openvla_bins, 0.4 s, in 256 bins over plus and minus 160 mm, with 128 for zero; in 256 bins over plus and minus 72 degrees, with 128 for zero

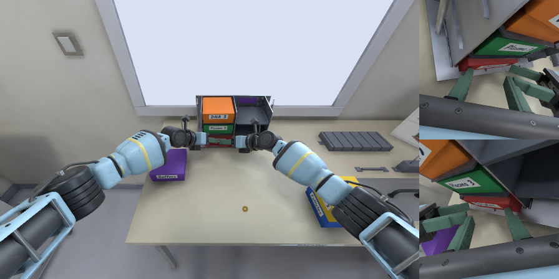R 78 12 753, -68 2 74, 74 2 68, 55. L -1 8 752, 60 9 79, 80 -6 -60, 55. Base. Head 0 44. Camera 593, 0 -72 -69

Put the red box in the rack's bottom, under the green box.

128 124 133 128 128 128 127 129 123 133 128 128 128 127 128 128 128 128 128
